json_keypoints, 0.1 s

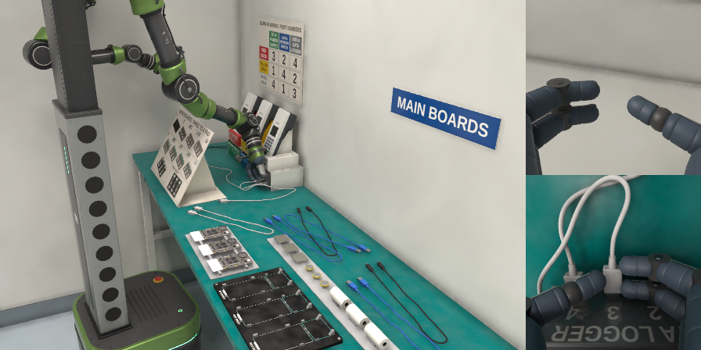R 480 -231 818, 3 -3 -100, 7 100 -3, 11, tips 0 -15 129, 12 13 131, -12 13 131. L 392 236 1263, 98 4 19, 19 1 -98, 23, tips 0 20 130, 12 -20 130, -12 -19 130. Base. Camera -414 -1726 1557, 49 79 -38, 85 -52 0
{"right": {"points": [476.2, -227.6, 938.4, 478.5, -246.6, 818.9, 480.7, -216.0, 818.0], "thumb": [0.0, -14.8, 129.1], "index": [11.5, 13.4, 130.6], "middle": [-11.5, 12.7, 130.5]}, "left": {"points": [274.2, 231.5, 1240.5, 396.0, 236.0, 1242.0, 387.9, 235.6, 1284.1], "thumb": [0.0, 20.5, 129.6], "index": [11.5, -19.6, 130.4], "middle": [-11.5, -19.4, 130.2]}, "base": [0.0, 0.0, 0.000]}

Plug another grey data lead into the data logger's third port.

{"right": {"points": [481.5, -228.5, 940.0, 484.4, -242.1, 820.4, 485.8, -222.1, 819.8], "thumb": [0.0, -9.6, 126.4], "index": [11.5, 7.9, 127.6], "middle": [-11.5, 9.6, 128.9]}, "left": {"points": [274.4, 231.5, 1240.3, 396.1, 235.9, 1242.1, 388.1, 235.6, 1283.9], "thumb": [0.0, 20.1, 129.0], "index": [11.5, -19.6, 130.3]}, "base": [0.0, 0.1, 0.000]}
